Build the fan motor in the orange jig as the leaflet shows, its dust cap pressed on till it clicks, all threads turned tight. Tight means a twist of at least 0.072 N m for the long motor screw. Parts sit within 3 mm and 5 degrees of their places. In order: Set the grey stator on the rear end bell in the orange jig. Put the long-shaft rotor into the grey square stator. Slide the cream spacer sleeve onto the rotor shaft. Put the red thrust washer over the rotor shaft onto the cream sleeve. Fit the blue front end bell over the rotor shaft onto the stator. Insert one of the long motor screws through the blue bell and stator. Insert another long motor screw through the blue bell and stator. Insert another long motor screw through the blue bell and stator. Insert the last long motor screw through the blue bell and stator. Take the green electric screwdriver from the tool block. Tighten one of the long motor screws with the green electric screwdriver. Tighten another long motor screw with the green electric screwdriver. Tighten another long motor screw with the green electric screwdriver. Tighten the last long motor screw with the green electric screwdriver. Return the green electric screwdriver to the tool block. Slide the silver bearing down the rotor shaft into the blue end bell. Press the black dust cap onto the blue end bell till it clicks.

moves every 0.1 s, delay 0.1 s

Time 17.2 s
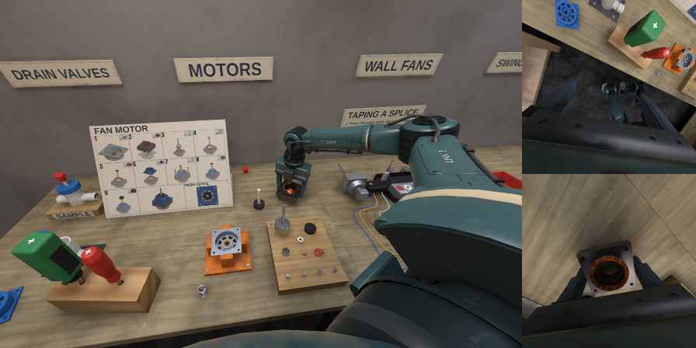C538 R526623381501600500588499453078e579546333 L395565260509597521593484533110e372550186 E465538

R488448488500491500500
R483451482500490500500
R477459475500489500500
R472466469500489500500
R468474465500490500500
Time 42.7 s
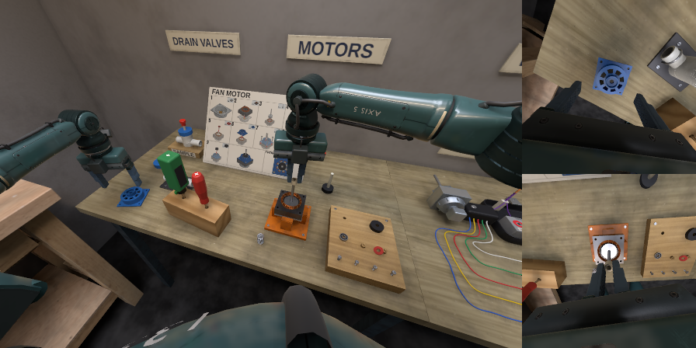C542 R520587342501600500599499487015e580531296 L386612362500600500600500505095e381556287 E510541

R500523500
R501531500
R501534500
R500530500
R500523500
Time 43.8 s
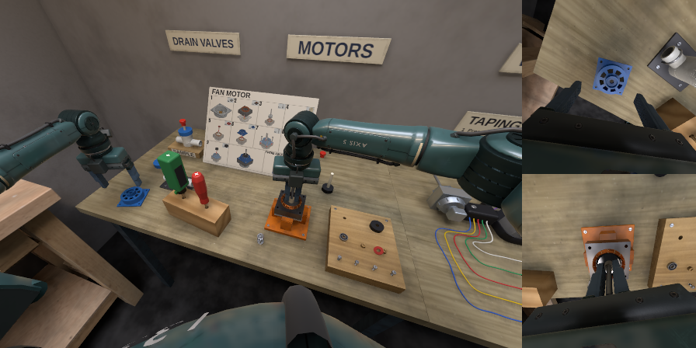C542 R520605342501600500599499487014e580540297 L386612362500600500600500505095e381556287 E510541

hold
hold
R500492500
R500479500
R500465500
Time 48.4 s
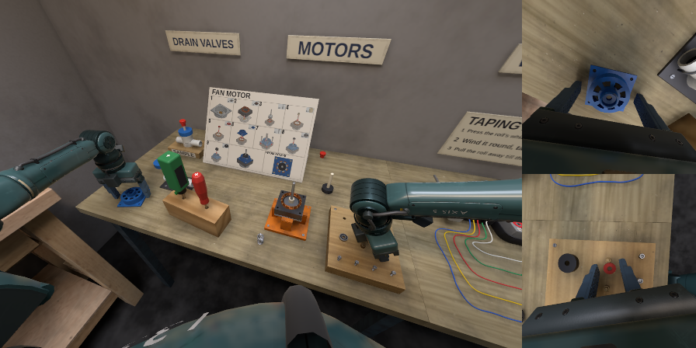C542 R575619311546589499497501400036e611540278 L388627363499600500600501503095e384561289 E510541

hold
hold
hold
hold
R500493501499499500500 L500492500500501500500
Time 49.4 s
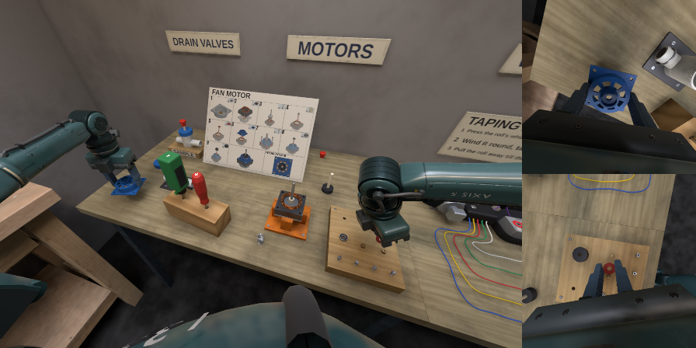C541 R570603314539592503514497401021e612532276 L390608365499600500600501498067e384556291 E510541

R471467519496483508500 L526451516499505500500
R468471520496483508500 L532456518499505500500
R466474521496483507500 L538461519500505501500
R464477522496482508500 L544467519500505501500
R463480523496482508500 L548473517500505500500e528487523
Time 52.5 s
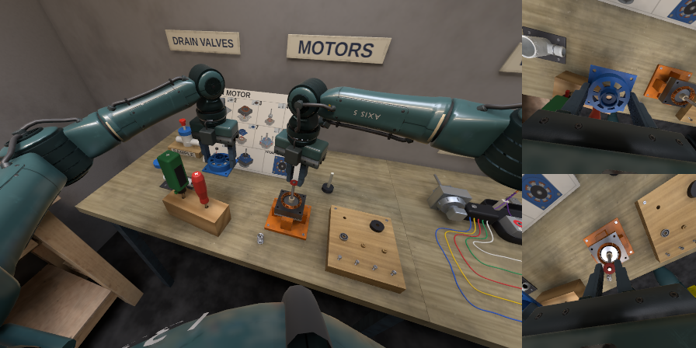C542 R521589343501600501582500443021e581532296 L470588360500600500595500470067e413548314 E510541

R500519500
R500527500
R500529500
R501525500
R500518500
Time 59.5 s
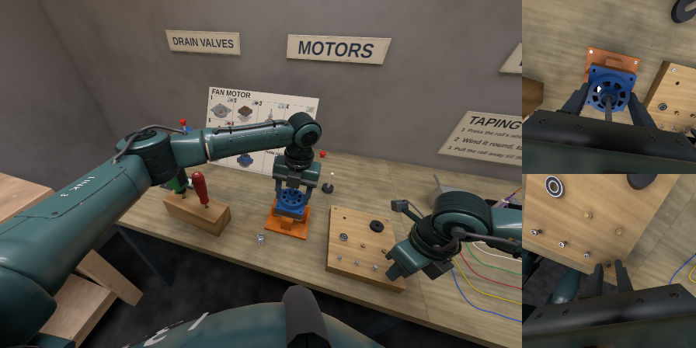C541 R576618296500600501592500538021e630545246 L521607342500600499595500468068e450552320 E510541

hold
hold
hold
R500493500 L500493500
R500480500 L500481500
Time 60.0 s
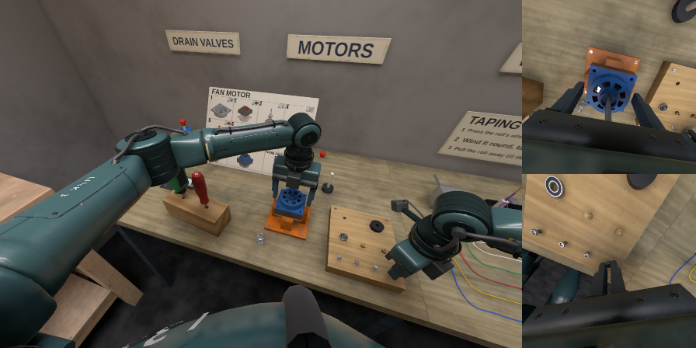C542 R576618296500600501592500538008e630545246 L521607342500600499595500468085e449552320 E510541

R497468502 L500467500e502480503
R491461506 L500455500
R482462512 L497451500501500500500
R471466520e486484536 L493455500502501500500e498488501
R463473526 L482461502502502500500
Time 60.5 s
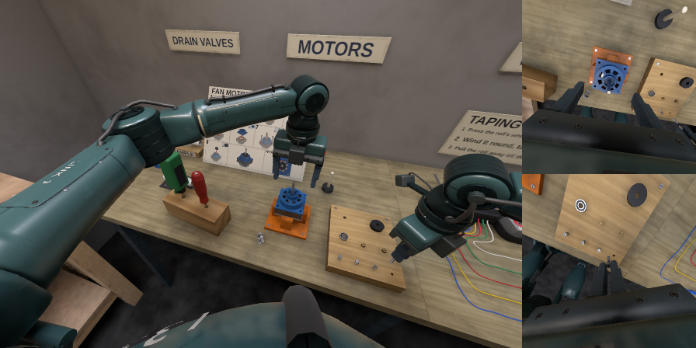C541 R571600299500600501592500538008e629540249 L520587342500600500595500468085e449542321 E510541

R458479530 L469465503502502499500e469477500
R456485531 L458469504503502498500e455473498
R455488532 L452474504504502498500e450475494
R455492533 L450480504503502499500e451485491
R455496533 L449483504503502499500e451492488
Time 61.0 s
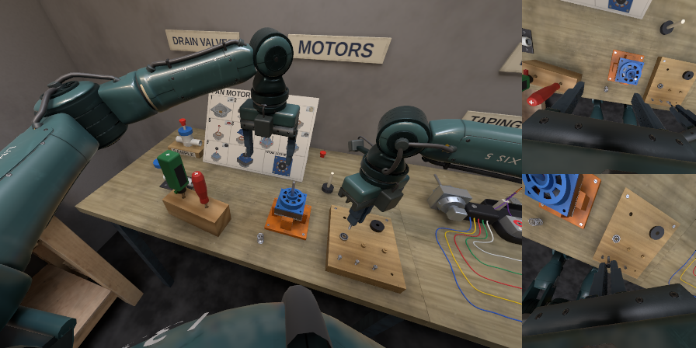C542 R548591315500600500592500538008e615534274 L501570344503600506594500465085e433533320 E510541

R456500531 L448486504503503499500e454497486
R459504529 L446487505503503499500
R467508524 L446490504503502499500
R477513517 L446493504503502499500
R488512509 L447495504503502499500
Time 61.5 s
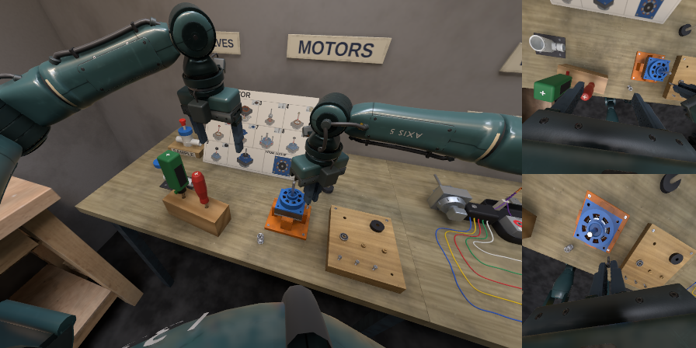C542 R528592330500600500592500538008e594534291 L473564346505599512592500461085e407531312 E510541

R496506504 L446496504503502499500
R500501501500500499500 L448499504503502499500
L452503504503502499500e469503471
L461507504503502499500
L473510502
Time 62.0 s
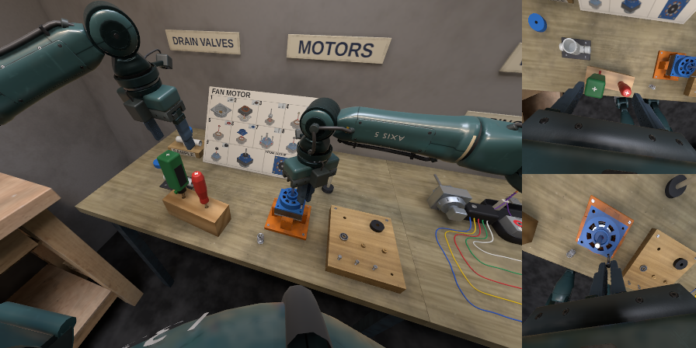C542 R526595332501600500592499538008e590535293 L445564348509598518590500457085e385534295 E510541

R500500500 L485510501501501500500
hold
L499501501
hold
L500500500
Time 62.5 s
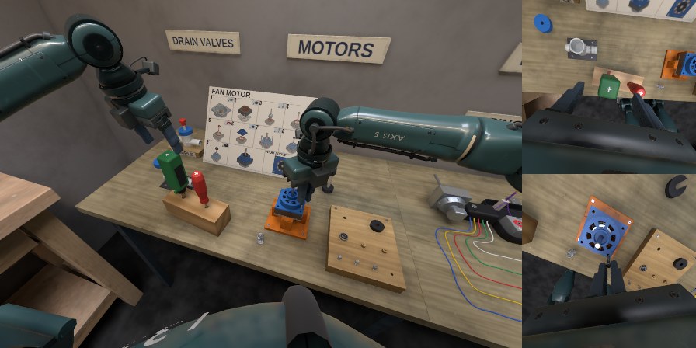C542 R526594332501600500592499538008e590535293 L441566349509598519590500456085e382536292 E510541

R500503500 Le498496498
R500507500500500501500
R500509500
R501510500
R500507500
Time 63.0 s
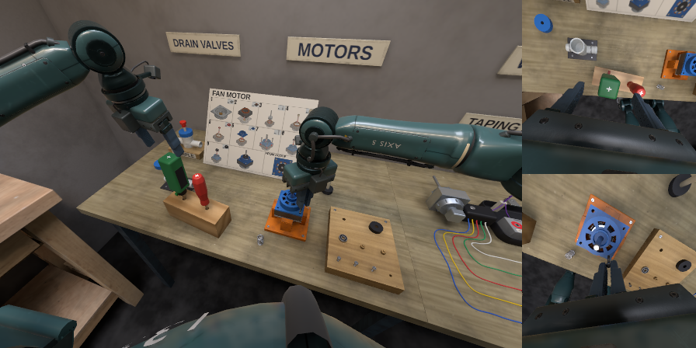C542 R526599332500600500592500538008e590538293 L441568349509598519590500456085e382536291 E510541

R500504500
hold
hold
hold
R500507500
R500514500
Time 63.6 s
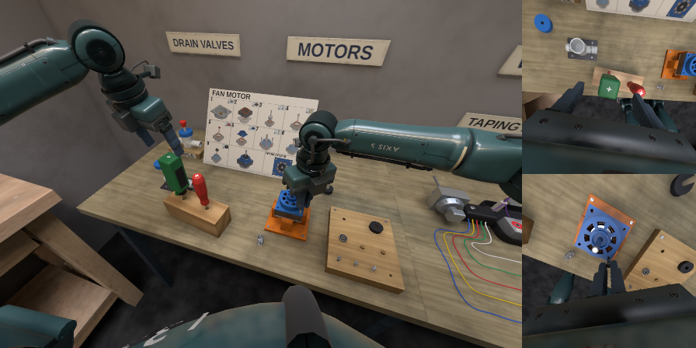C541 R526601332500600500592500538008e590539293 L441568349509598519590500456085e382536291 E510541

R500517500
R500514500
R500508500
hold
R500500500
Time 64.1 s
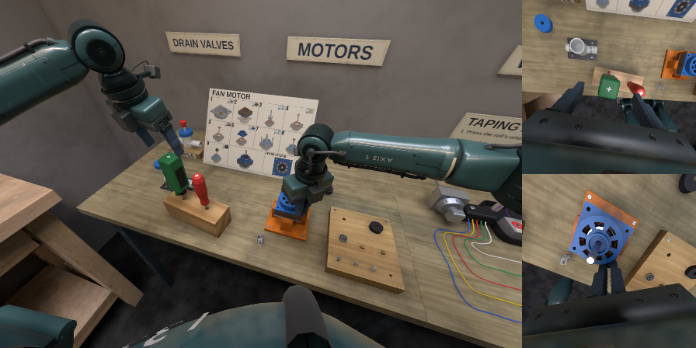C542 R526607332500600500592500538008e590542293 L441568349509598519590500456085e382536291 E510541

hold
R500500500500500500510
hold
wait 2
R500498500
R500488500
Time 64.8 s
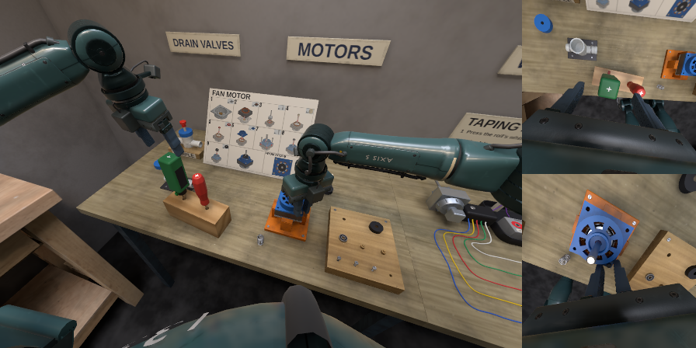C542 R526607332500600500592500538018e590542293 L441568349509598519590500456085e382536291 E510541

R502477499
R509474493
R518479485
R529488476
R538496470
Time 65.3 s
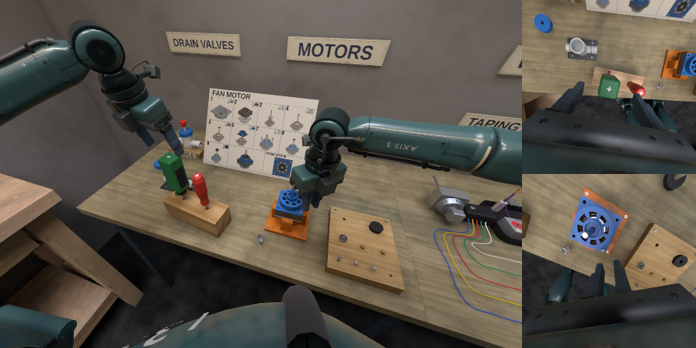C542 R531597328500600501592500538018e595537290 L441568349509598519590500456085e382536291 E510541

R543504466
R544509465
R543514466
R542517468e535506458
R538521470e529506460
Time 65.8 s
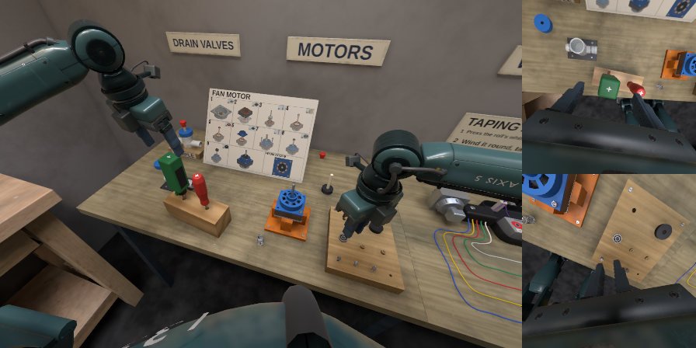C542 R553601310500600501592500538018e616539273 L441568349509598519590500456085e382536291 E510541

R532523474e522507464
R522524482
R513520490
R506513496
hold
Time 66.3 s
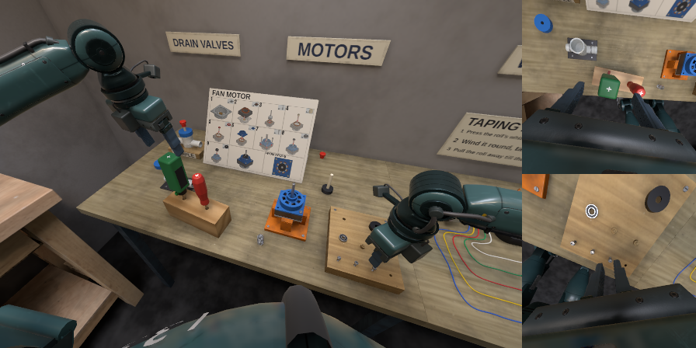C542 R566612300500600500592500538018e626542257 L441568349509598519590500456085e382536291 E510541

hold
hold
R500508501501500500504
R500515501
R500517500
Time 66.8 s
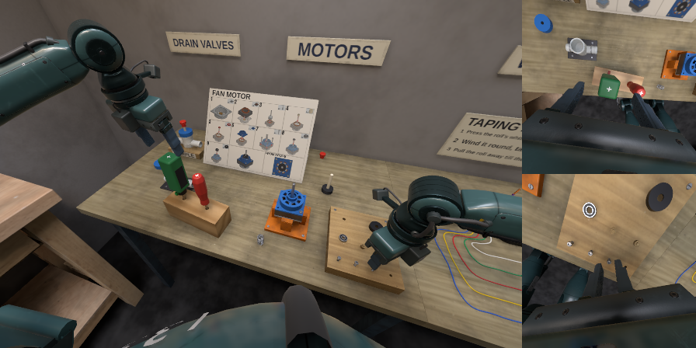C541 R566614300500600501592499538022e626543256 L441568349509598519590500456085e382536291 E510541

R500514500
R500508500
R500503500
hold
hold
R500500500500500500478
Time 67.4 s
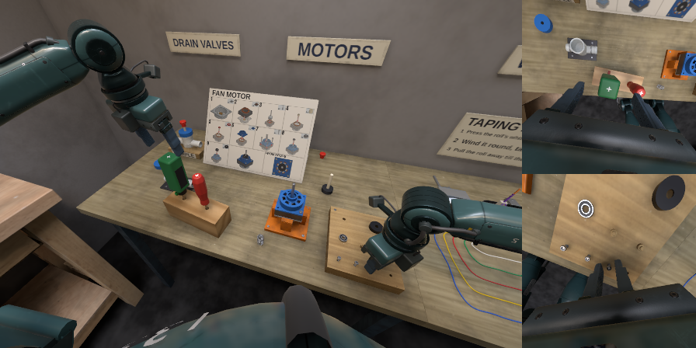C542 R566619300500600501592499538022e626546257 L441568349509598519590500456085e382536291 E510541

hold
hold
hold
R500497500
R500486500
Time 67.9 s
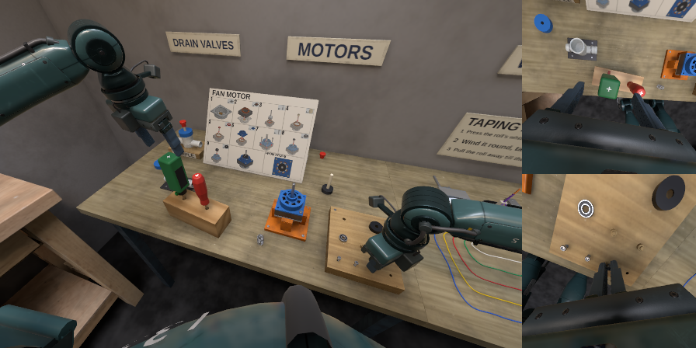C542 R566619300500600501592499538008e626546257 L441568349509598519590500456085e382536291 E510541

R499472501
R495463505
R490459512
R482462524e485482527 Le500501500
R475468535
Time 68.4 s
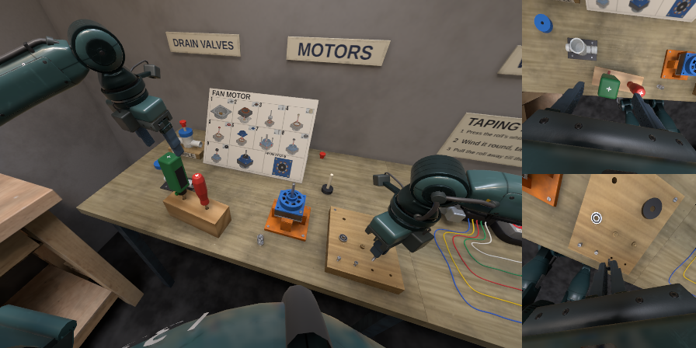C541 R562601306500600501592499538008e623539262 L441568349509598519590500456085e382537292 E510541

R473476544
R473481548500500500500
R473486550
R472489551
R469493550
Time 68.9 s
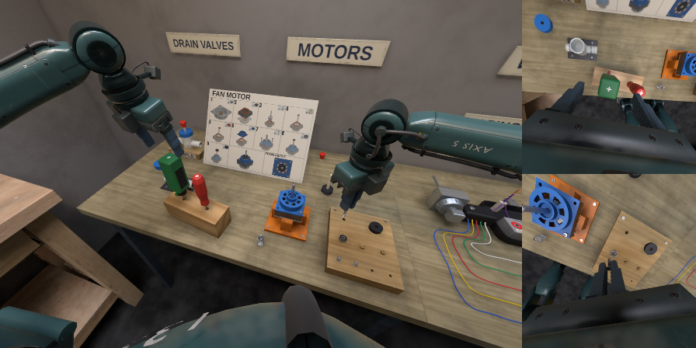C542 R549592327500600500592500538008e610535279 L441568349509598519590500456085e382537292 E510541

R466496547
R460499542
R456502536
R453506526
R455510517
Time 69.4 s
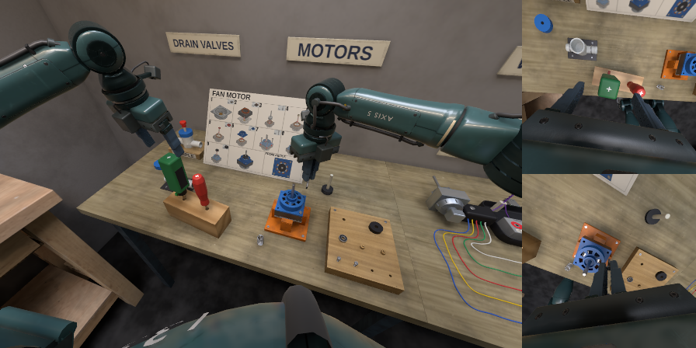C542 R526591350500600500592500538008e580536297 L441568349509598519590500456085e382537291 E510541

R465513510
R477514505
R489509502
R496504500500500500500
hold
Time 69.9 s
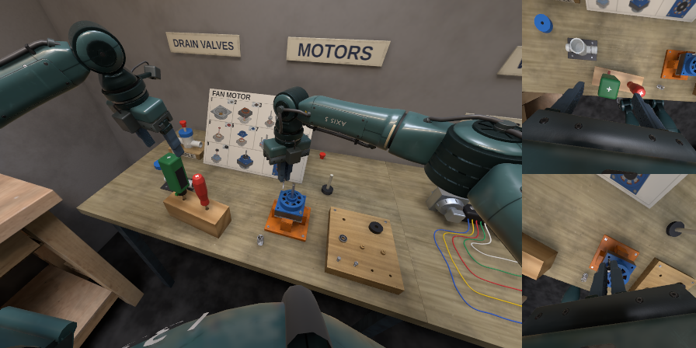C542 R515596353501600501592499538008e569538300 L441568349509598519590500456085e382537291 E510541

hold
R501504499
R501509499
R501511499
R500510500
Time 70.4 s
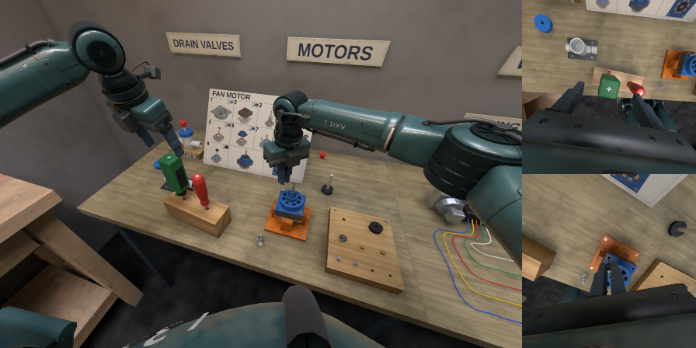C542 R515599352501600500592499538008e569539300 L441568349509598519590500456085e382537292 E510541

R500506500
hold
hold
R500507500
R500514499
R500517499
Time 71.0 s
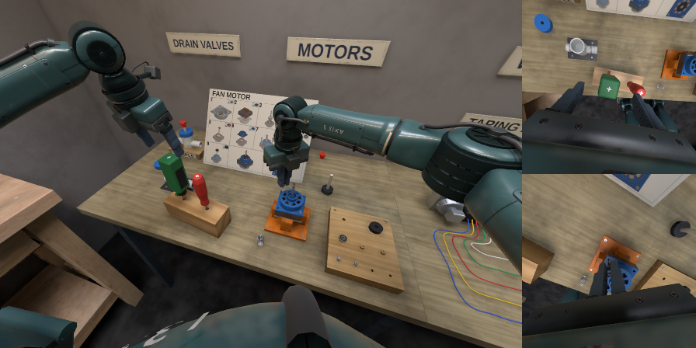C541 R515602352501600501592499538008e569541300 L441568349509598519590500456085e382537292 E510541

R500514500
R500508500
R500503500
hold
hold
R500500500500500500510
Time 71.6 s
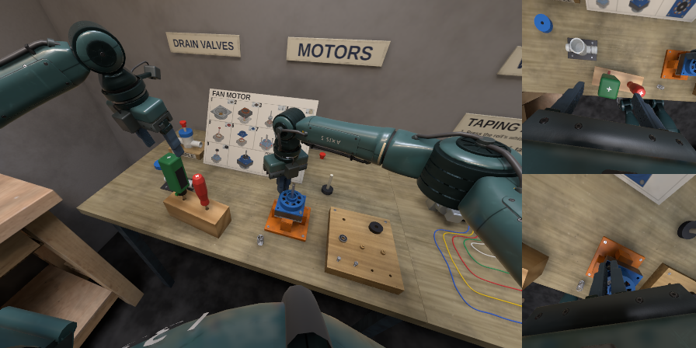C542 R515607352501600501592499538008e569544300 L441568349509598519590500456085e382537291 E510541

hold
hold
hold
R500493500
R500481500500501500500
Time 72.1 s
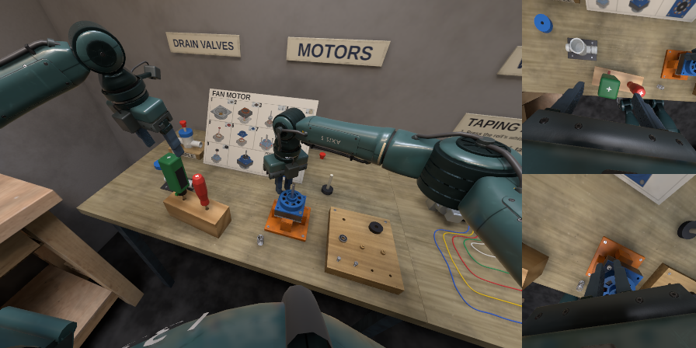C542 R515607352501600500592499538018e569544300 L441568349509598519590500456085e382537291 E510541

R507474502500505500500
R519477504500511500500
R531483505500516500500e520487496
R538489505500519500500
R541492502500520500500
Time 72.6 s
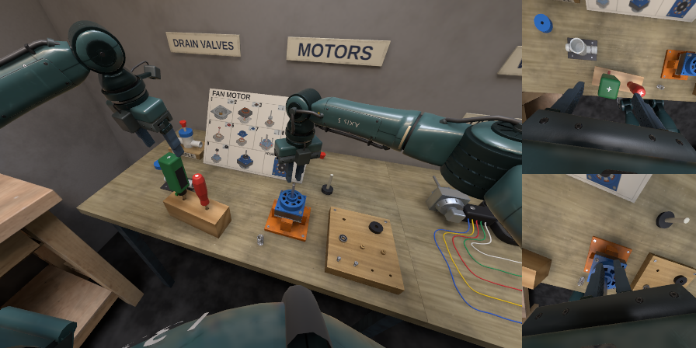C542 R524596354501600501598499522018e574538299 L441568349509598519590500456085e382537291 E510541

R542495496500520500500
R539498488500520500500
R536501479500520500500
R529503470500520500500
R521504464499520500500
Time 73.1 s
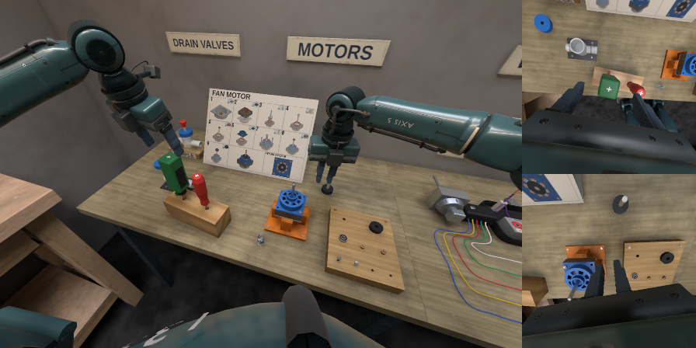C542 R545595348501600501599499485018e592536292 L441568349509598519590500456085e382537291 E510541

R514506460499520500500
R509508458499520500500
R507509458499520500500
R505510458500520500500
R505511459500521500500
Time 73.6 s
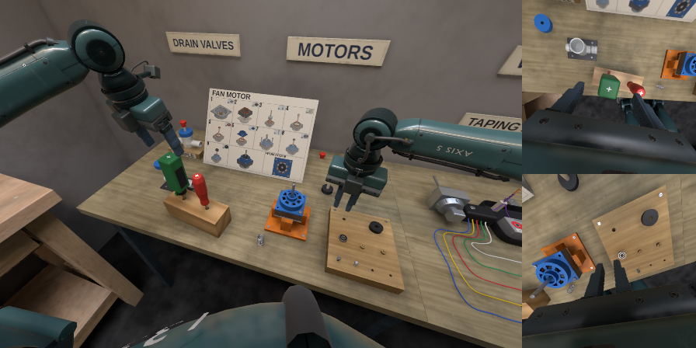C542 R551598327501600501587500451018e608537281 L441568349509598519590500456085e382537292 E510541

R506513459499521500500
R508515461499520500500
R511519464499520500500e517505479
R512521471500518500500
R510522481500515500500
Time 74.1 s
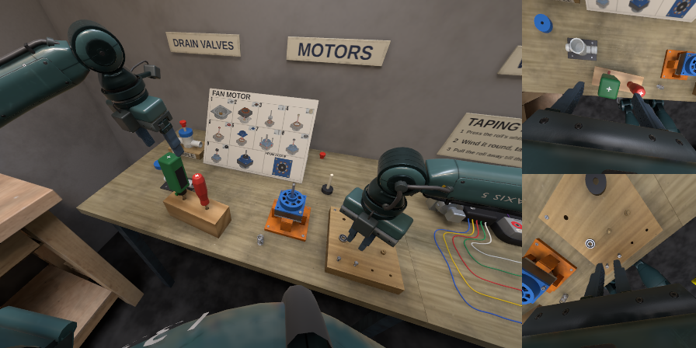C542 R555607307501600500564500423018e618540270 L441568349509598519590500456085e382537292 E510541

R506518490499510500500
R502509497499505500500
hold
hold
hold
R501508500500499500504
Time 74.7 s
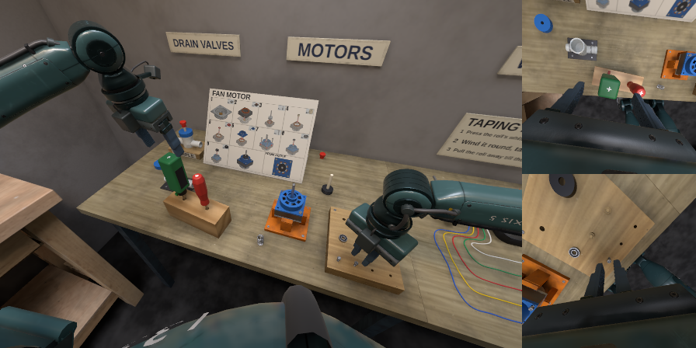C542 R557613303500600500553500416018e621543266 L441568349509598519590500456085e382537292 E510541

R501516500
R501518500
R500514500501500499500
R500508500
hold
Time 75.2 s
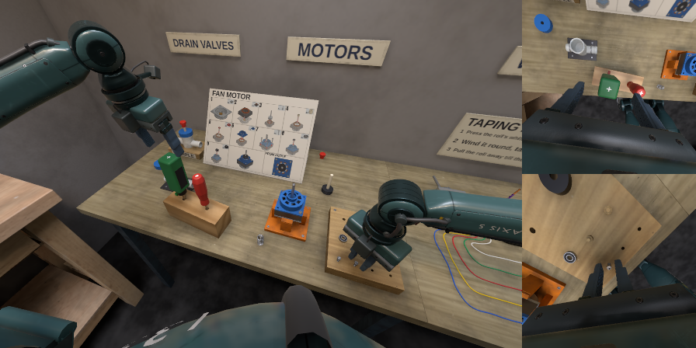C542 R557619303501600500554500416022e620546266 L441568349509598519590500456085e382537291 E510541

hold
hold
R500500500500500500478
hold
hold
hold
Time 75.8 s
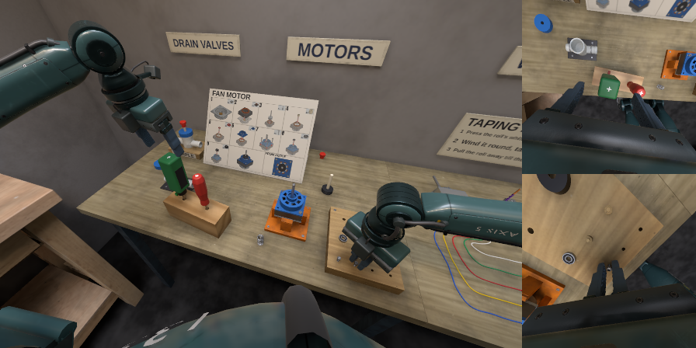C542 R557620303501600501554500416009e620546266 L441568349509598519590500456085e382537292 E510541

hold
hold
R500492500
R500479500
R497467503
R494462509
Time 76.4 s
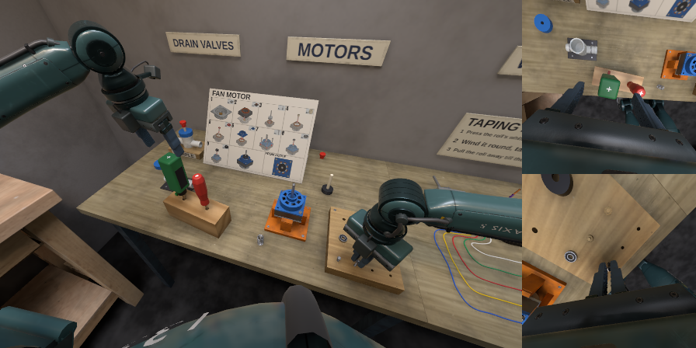C542 R557616303501600501554500416008e621544266 L441568349509598519590500456085e382537291 E510541

R488462520
R481466532e481482525
R475472540499500501500e474484531
R473479545
R472485548
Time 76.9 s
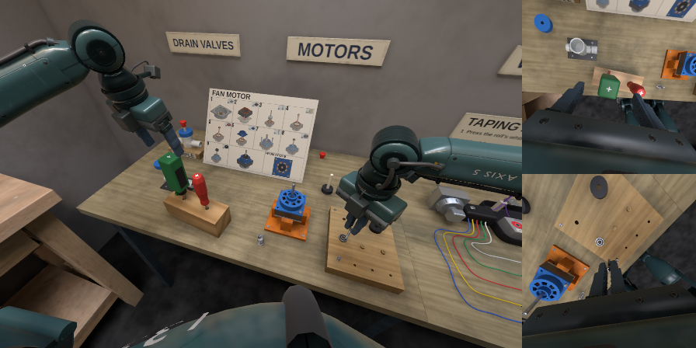C542 R550597315501600500554500416008e613536275 L441568349509598519590500456085e382537292 E510541

R472490549
R472495548
R474500545
R478505537
R485510527
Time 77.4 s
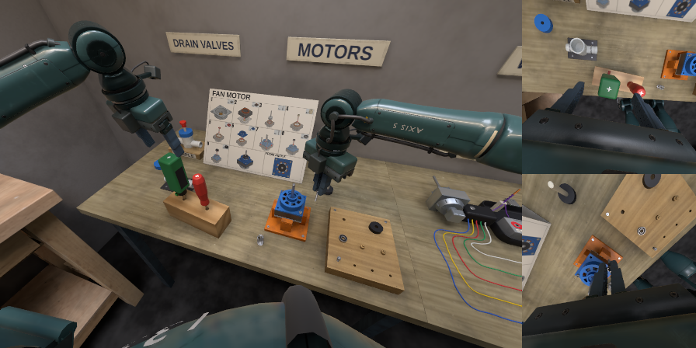C542 R534593342500600499554499416008e589535293 L441568349509598519590500456085e382537292 E510541

R492511516
hold
hold
R500500500501501500500
hold
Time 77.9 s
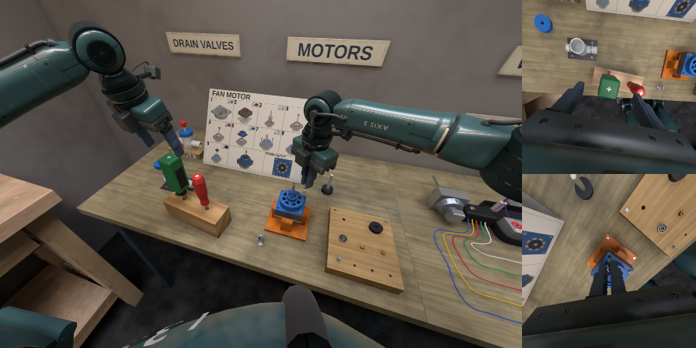C542 R531596347501600500554500416008e585537295 L441568349509598519590500456085e382537292 E510541

R500500500500500500500
R501502500
R501507500
R501510499
R501510499
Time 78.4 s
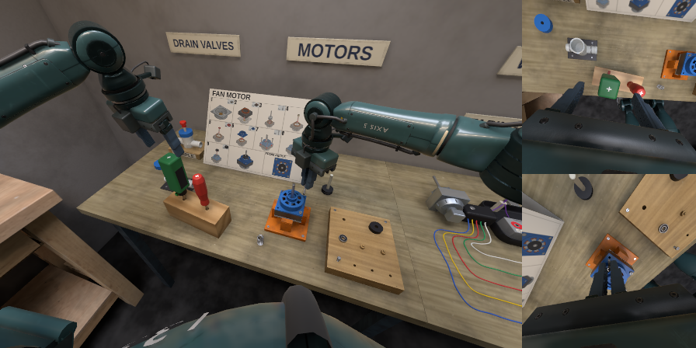C542 R531598348500600500554500416008e585537295 L441568349509598519590500456085e382537292 E510541

R501508500
hold
hold
hold
R500507500
R500514499
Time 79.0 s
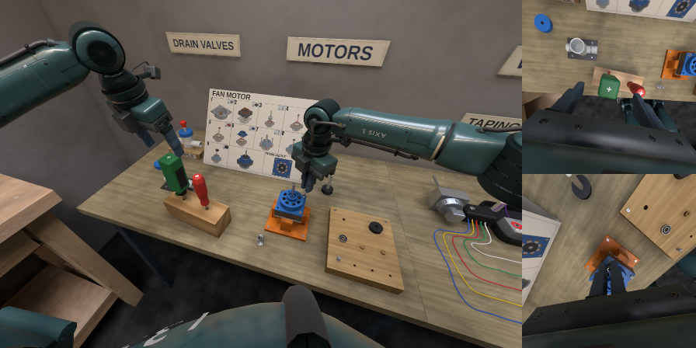C542 R531601347501600500554500416008e585539295 L441568349509598519590500456085e382537292 E510541

R500517499
R500514499
R500509500
hold
hold
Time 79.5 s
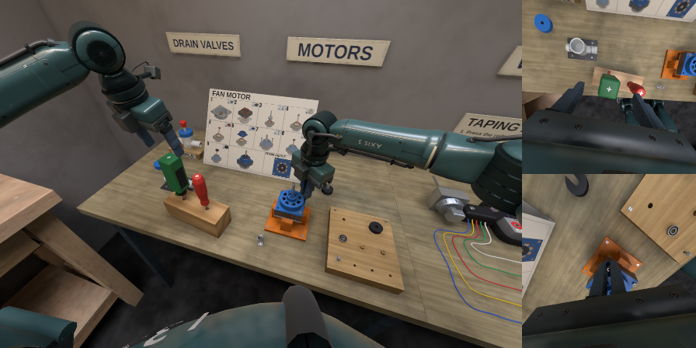C542 R531607347501600500554500416008e585542295 L441568349509598519590500456085e382537291 E510541

hold
R500500500500500500510
hold
hold
hold
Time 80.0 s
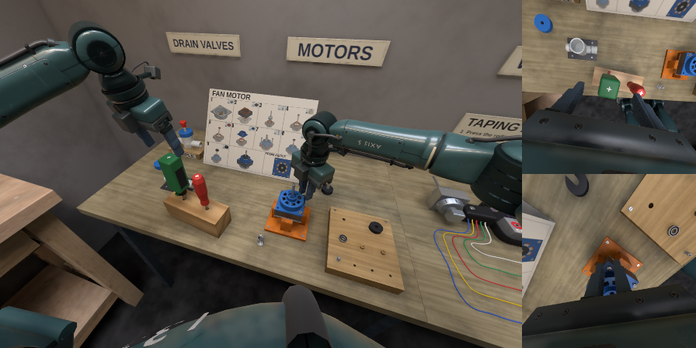C542 R531607347501600500554500416018e585542295 L441568349509598519590500456085e382537292 E510541

R500494500
R500483500
R501476496
R504477488
R509485476
R513493465
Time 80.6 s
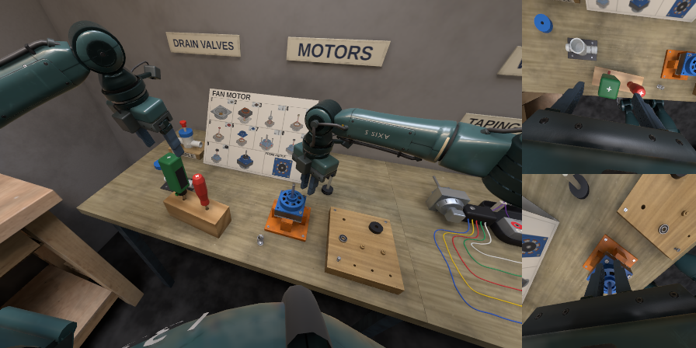C542 R532600345501600501554500416018e588539294 L441568349509598519590500456085e382537291 E510541

R516501456e533495481
R517507453
R517512452
R517517453
R516520456
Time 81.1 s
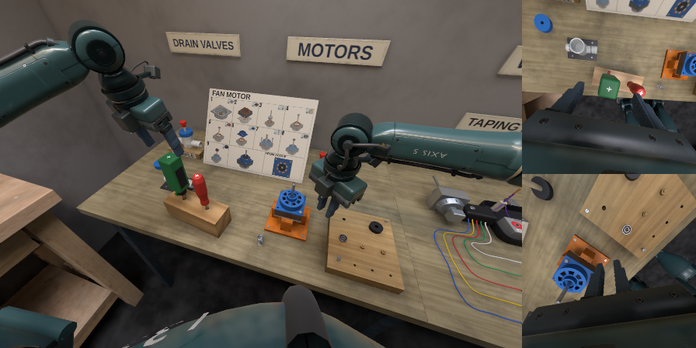C542 R541601321500600501554501416018e607538282 L441568349509598519590500456085e382537292 E510541

R514522463
R511522472
R507521482
R503515491
R501507497
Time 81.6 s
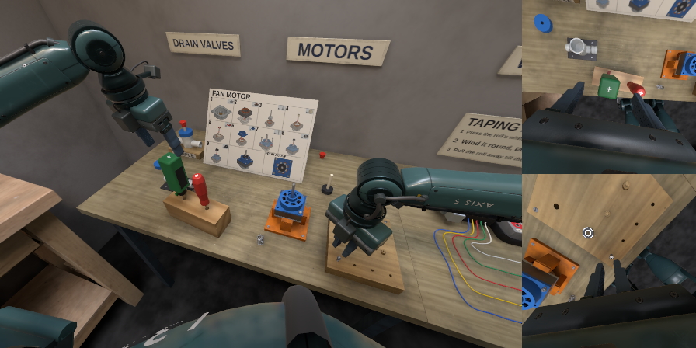C541 R546611306500600501554501416018e614542275 L441568349509598519590500456085e382537292 E510541

hold
hold
R500508501500500500504 L502514502500500500485
R500516501 L504528504
R500518500 L503538504499499500500
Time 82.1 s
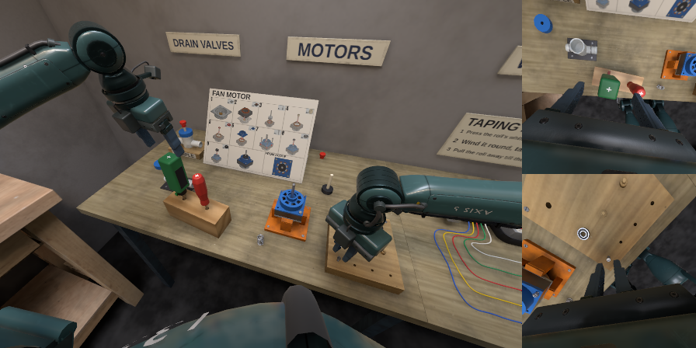C541 R546614306500600501554501416021e614544275 L441570349509598519590500456085e382538292 E510541

R500514500 L501539502
R500508500 L499534500e497508496
L499526500e497505496
L500515500e498500498
R500500500e499497501 Le498499499
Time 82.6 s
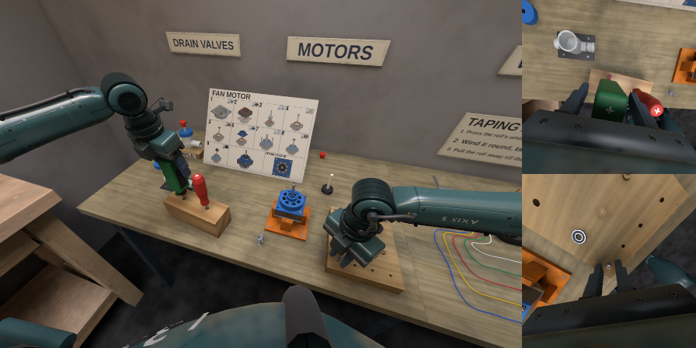C542 R546620306500600501554500416022e613547275 L442587350509598518590500457070e381542290 E510541

hold
hold
R500500500500500500478 L500500500500500500460
L500500500500500500460
L500500500500500500460
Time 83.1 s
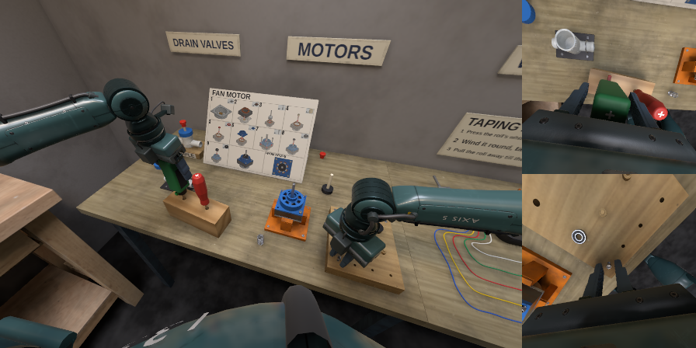C542 R546619306500600501554500416017e613546275 L442589350509598518590500456070e381542290 E510541

L500499500500500500460
L500499500500500500460
L500500500500500500460
R500498500 L500498500500500500490
R500487500 L500488500500500500490
